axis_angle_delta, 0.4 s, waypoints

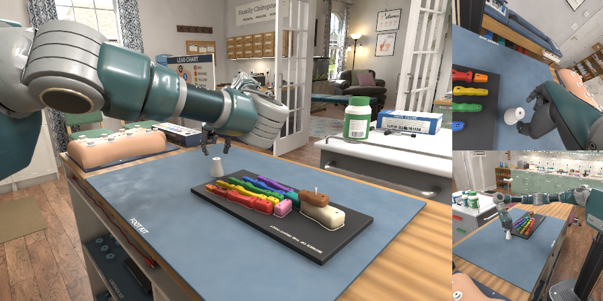R 511 -344 96, 0 0 -100, -17 98 0, 29, tips 15 16 124, 15 77 125, 7 44 74, -10 41 66, -22 39 60. Base. Camera -339 -373 362, 95 0 -30, -1 -100 -4

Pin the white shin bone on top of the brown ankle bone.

position: 0.0 0.0 -0.3; rotation: 0.12 0.14 -0.98 0.5; thumb: 0.0 0.1 0.0; index: 0.0 -0.1 0.0; middle: 0.0 0.0 -0.1; ring: 0.0 0.0 -0.1; little: 0.0 0.1 0.0
base: 0.0 0.0 0.0
